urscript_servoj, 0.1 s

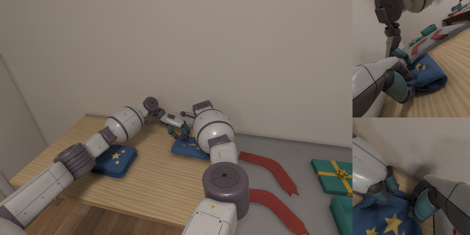R joints 129 11 -100 42 84 -63 35, 1048 -49 23, -18 0 -98, 98 0 -18, 13, tips 23 45 150, 30 75 152, 6 82 153. L joints 113 15 -57 34 105 -72 -67, 1019 65 23, 6 -24 -97, -24 94 -25, 1, tips 24 -53 148, 30 -74 153, 6 -74 152. Torso joints 270. Camera 226 -302 752, 75 37 -56, 41 -91 -4
servoj([2.2501, 0.1838, -1.7393, 0.7252, 1.4637, -1.1029, 0.6063]) # right
rq_move(228) # right
set_thumb([0.023, 0.045, 0.150]) # right
set_index([0.030, 0.075, 0.152]) # right
set_middle([0.006, 0.082, 0.153]) # right
servoj([1.9755, 0.2660, -0.9865, 0.6009, 1.8265, -1.2527, -1.1734]) # left
rq_move(253) # left
set_thumb([0.024, -0.053, 0.148]) # left
set_index([0.030, -0.074, 0.153]) # left
set_middle([0.006, -0.074, 0.152]) # left
set_torso([0.270])

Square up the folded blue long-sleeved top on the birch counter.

servoj([2.2477, 0.1742, -1.7359, 0.7055, 1.4714, -1.1165, 0.5913]) # right
rq_move(255) # right
set_thumb([0.026, 0.070, 0.140]) # right
set_index([0.029, 0.059, 0.146]) # right
set_middle([0.006, 0.071, 0.150]) # right
servoj([1.9695, 0.2649, -0.9796, 0.6012, 1.8297, -1.2444, -1.1833]) # left
rq_move(255) # left
set_thumb([0.024, -0.065, 0.144]) # left
set_index([0.030, -0.060, 0.148]) # left
set_middle([0.006, -0.069, 0.151]) # left
